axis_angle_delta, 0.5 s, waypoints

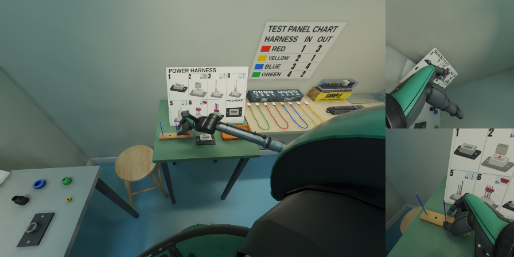R 529 -218 54, 24 54 -81, 91 -41 1, 9, tips 15 30 124, 15 64 125, 7 44 74, -10 41 66, -22 39 60. L 218 549 344, 90 -42 13, -44 -87 20, 96, tips 15 12 123, 21 -106 124, 4 -106 125, -13 -107 122, -28 -104 102. Base. Head -29 45. Camera 90 -39 588, 58 -34 -74, -48 -87 2

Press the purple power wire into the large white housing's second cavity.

right position: 0.6 0.5 0.3; rotation: 0.00 0.05 -1.00 0.7; gripper: 0.9; thumb: 0.0 0.1 0.0; index: 0.0 0.0 0.1; middle: 0.0 0.0 0.0; ring: 0.0 0.0 -0.1; little: 0.0 0.0 0.0
base: 0.0 0.0 0.0
